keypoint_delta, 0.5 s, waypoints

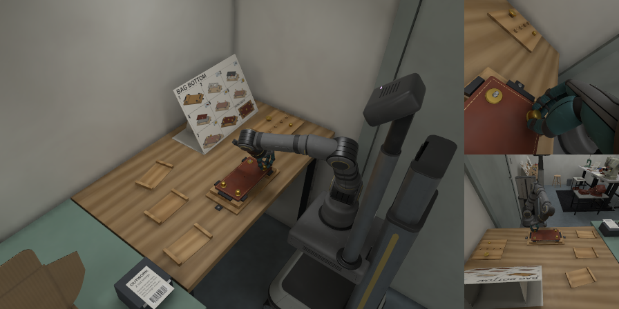R 137 950 1046, 0 100 0, 79 0 62, 13, tips 14 25 104, 20 52 106, 4 50 105. Base. Camera 1006, 1 65 76, 100 -1 0

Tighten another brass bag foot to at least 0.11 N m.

R500501500521499480478499521t500496500i500504500m500505500
